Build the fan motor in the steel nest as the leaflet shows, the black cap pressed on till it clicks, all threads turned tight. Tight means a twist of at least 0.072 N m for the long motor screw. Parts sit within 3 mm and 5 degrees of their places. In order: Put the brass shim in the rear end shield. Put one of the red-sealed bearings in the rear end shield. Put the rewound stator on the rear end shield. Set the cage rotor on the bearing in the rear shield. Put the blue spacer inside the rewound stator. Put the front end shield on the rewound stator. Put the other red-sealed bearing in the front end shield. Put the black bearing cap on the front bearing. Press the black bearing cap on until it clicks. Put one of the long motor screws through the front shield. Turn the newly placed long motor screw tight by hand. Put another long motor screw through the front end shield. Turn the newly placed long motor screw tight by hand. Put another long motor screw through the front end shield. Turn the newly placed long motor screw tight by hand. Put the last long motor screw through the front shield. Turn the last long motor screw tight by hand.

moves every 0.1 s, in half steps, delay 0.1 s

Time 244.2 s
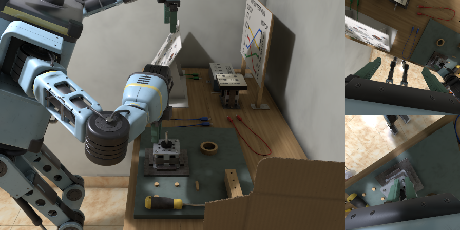C529 R492663502500600500497500600015e467615429 L501593581500600500518500402110e461572638

R501500502500392500500e503486498
R501500502500390500500
R500500500499390498500
R499500498499398498500
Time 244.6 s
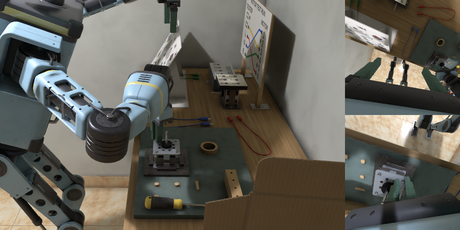C529 R492663502500600499425501566015e467613429 L501593581500600500518500402110e461572638

R500500500500436500500
R500500500500478500500
hold
R500500500500500500485
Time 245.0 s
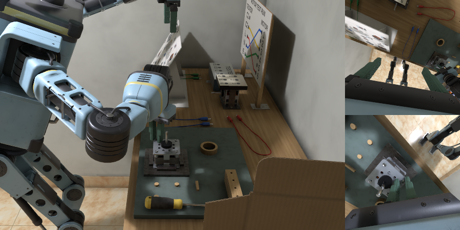C529 R492663502500600500414501550015e467613429 L501593581500600500518500402110e461572638

hold
hold
hold
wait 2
R500500500500546500500
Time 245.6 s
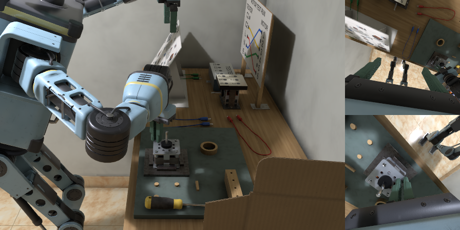C529 R492663502500600500414500550008e467613429 L500593581500600500518500402110e461572638

R500500500501594502500
R500500500503610501500
R502500499500608500500
R502500499500610500500e501500502
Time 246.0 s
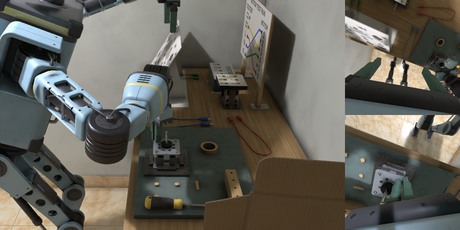C529 R492663502500600500472500596008e467615429 L500593581500600500518500402110e461572638

R502500499500612500500
R502500496500610500500
R502500496501610502500
R502500496499610503500
